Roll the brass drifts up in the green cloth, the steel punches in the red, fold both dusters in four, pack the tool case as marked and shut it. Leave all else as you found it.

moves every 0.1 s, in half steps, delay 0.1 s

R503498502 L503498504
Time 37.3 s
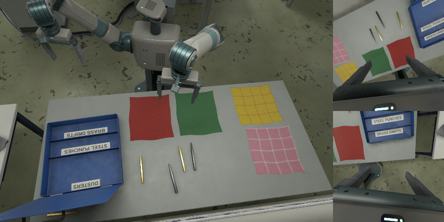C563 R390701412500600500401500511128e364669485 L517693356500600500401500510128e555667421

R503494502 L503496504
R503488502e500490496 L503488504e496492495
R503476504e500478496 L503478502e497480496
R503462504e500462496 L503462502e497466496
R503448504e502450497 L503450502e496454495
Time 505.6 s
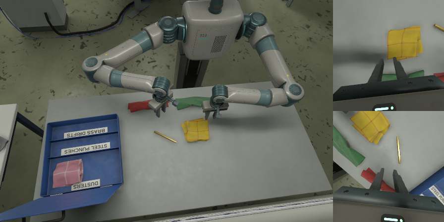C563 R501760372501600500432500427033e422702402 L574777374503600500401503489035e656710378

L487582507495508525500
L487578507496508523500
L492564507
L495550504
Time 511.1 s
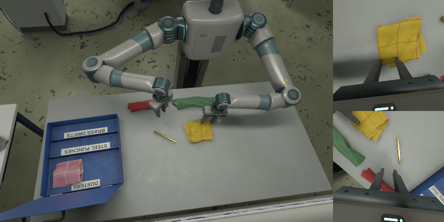C563 R502760372500600500432500427033e422702402 L573793375490599499401490493046e664724383

L503476502498530499500
L504480500498542499500
L504482500498548499500
L504484500499552497500
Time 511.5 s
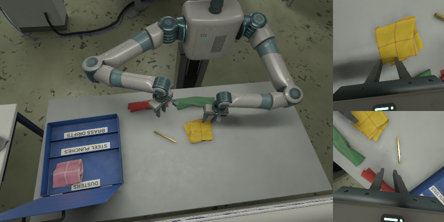C563 R502760372501600500432500427033e422702402 L573790375490600500401490508046e665721383

L504484500497552496500
L504484500497552496500
L505484498497552498497
L505484498497552498500
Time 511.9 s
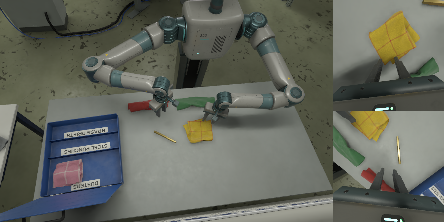C563 R502760372501600500432500427033e422702402 L574788374492600501407492535045e664718382

L505484498497552498500
L507484499497550496500
L507484499497550496500
L507484499497550496500e497474494
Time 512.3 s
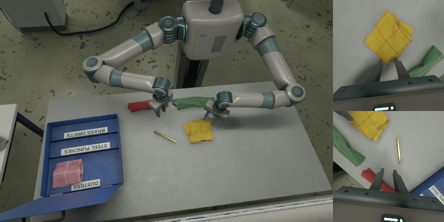C563 R502760372500600500432500427033e422702402 L575785374494600502419494559043e663715381

L505484498497552498497
L505484498497552498500
L504484500498552499500
L505484498497552496500
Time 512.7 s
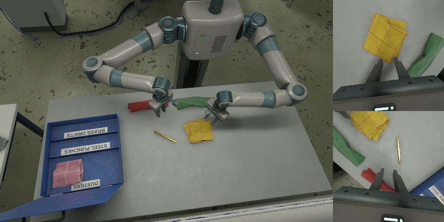C563 R501760372501600500432500427033e422702402 L575783373495600502438496578043e663711380

L505484498497552496500
L505484498497552496500
L504484500497552498497
L505482498498550499500
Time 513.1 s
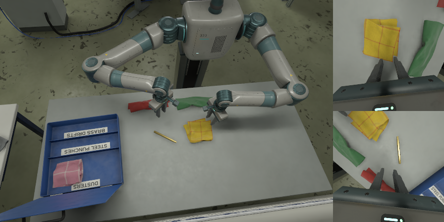C563 R501760372501600500432500427033e422702402 L576781373498600502462498592037e662709379

L505484498497550498500
L505486498498542499500
L504490500498534499500
L503492502498522499500
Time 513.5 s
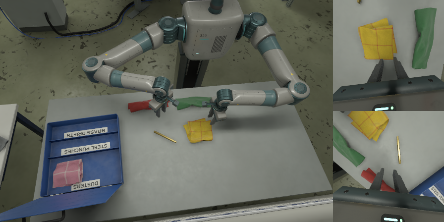C563 R502760372500600500432500427033e422702402 L576779372499600501486499599037e662707379

hold
hold
hold
hold
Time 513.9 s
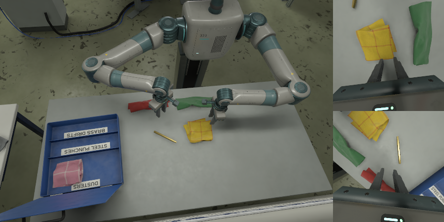C563 R502760372501600500432500427033e422702402 L577778372499600500493500600037e662706379

L506532501501504498500
L511562501501508498500
L515580502501510498500
L512576502e503540506
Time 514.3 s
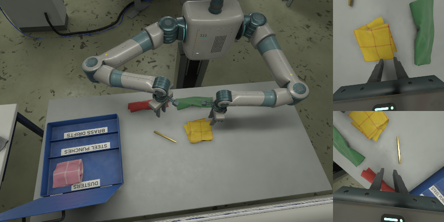C563 R501760372501600500432500427033e422702402 L577785372500600501496499600037e662710379

L511562501498504499500e502532505
L505548503
L503532504
hold
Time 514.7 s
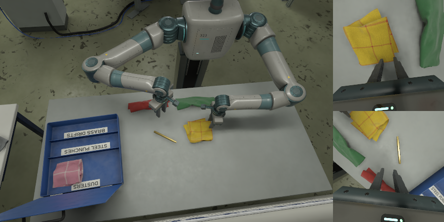C563 R502760372500600500432500427033e422702402 L578794372501600501498499600037e662715380

hold
L502500501
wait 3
L501502503
L501504503
hold
hold
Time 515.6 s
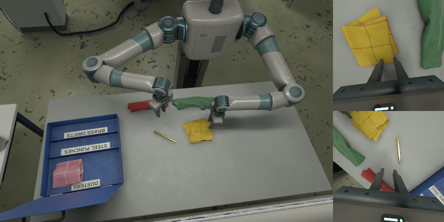C563 R502760373500600500432500427033e422702402 L578795372500600500498500600037e662715380

hold
L503504502500500500495
hold
L503502504
hold
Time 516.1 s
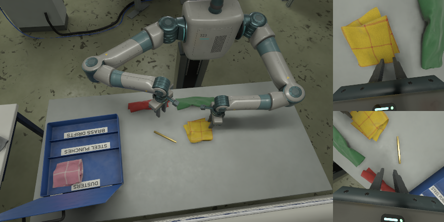C563 R501760372501600500432500427033e422702402 L578795372500600500498500600032e662715380

L503504504502500501495
hold
hold
hold
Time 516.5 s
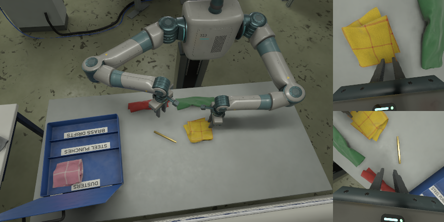C563 R502760372501600500432500427033e422702402 L578795372500600500498500600027e662715380

L503504504501500498496
hold
hold
hold
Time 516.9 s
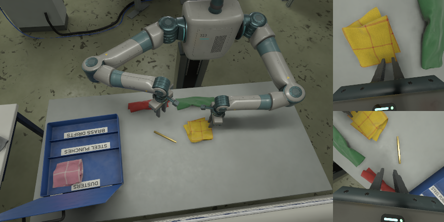C563 R501760372501600500432500427033e422702402 L578795372500600500498500600023e662715380

L503502504
hold
L503504504
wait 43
L503504504500500500494
hold
hold
hold
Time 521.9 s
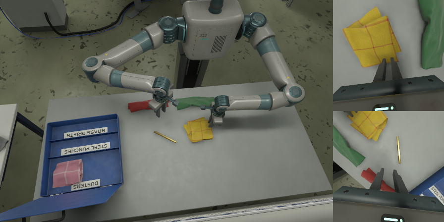C563 R502760372501600500432500427033e422702402 L578795372500600499498501600017e662715380

L503504504503502499496
hold
hold
hold
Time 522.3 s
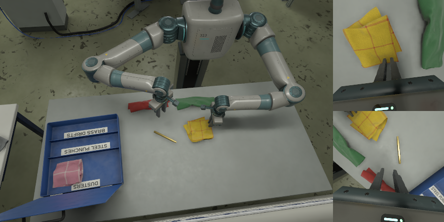C563 R502760372501600500432500427033e422702402 L579795372500600500498500600013e662715380

L503504504500500500493
L503504504500500500493
L502504505500500500495
hold
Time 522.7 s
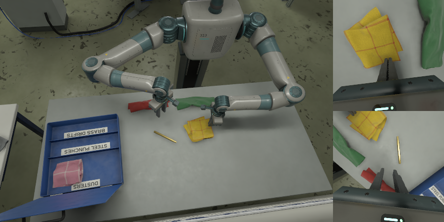C563 R502760372501600500432500427033e422702402 L579795372500600500498500600000e662715381

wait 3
L501504503
hold
hold
L501498503
L501492503
L500484504
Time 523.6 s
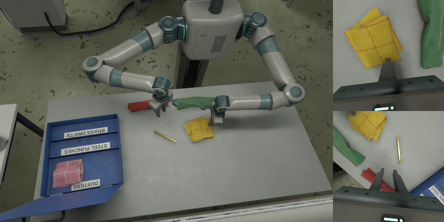C563 R502760372501600500432500427033e422702402 L579795372500600500498500600000e662715380

L498476508501498503521
L493476512500492509500
L490480517499486518537
L487490520498484524500
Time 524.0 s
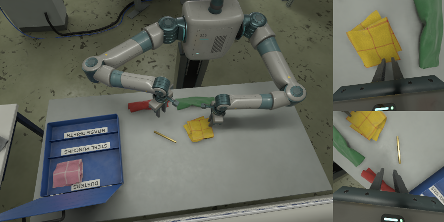C563 R501760372501600500432500427033e422702402 L577792373497600500496500600037e664715381

L486498522500484525500
L489508516498488520500
L493518512
L496522507
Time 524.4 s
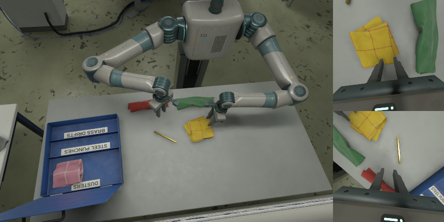C563 R502760372500600500432500427033e422702402 L576792375486599499488500599037e669719384

L500520504
hold
hold
hold
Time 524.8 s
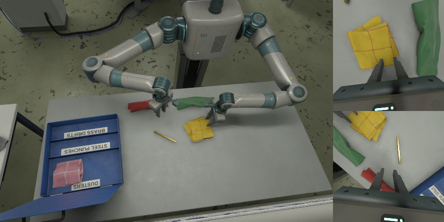C563 R501760373501600500432500427033e422702402 L575795376485599498488500599037e670720384

hold
hold
L501506503
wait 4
L503506502502500501495
hold
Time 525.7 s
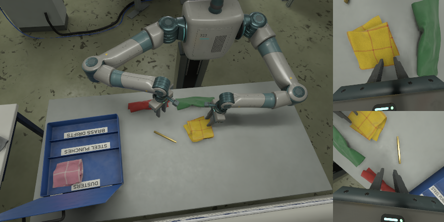C563 R502760373501600500432500427033e422702402 L575795376485599498488500599032e669721384

hold
hold
L503506504500500500495
hold
